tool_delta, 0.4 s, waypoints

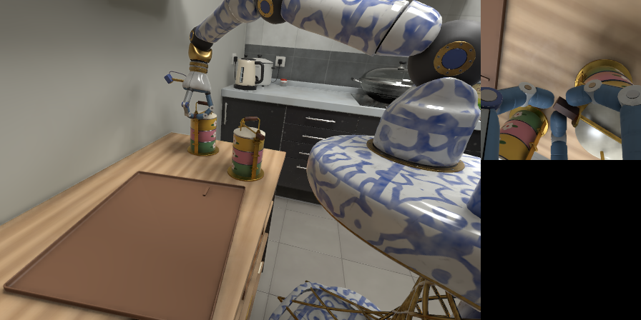R -140 233 818, -7 98 -21, 35 22 91, 18, tips 0 -17 131, 16 6 132, -16 6 131. Camera 375, 3 42 91, 100 -8 0

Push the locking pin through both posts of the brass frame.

R501488468500500501531t500485502i513511501m488510502
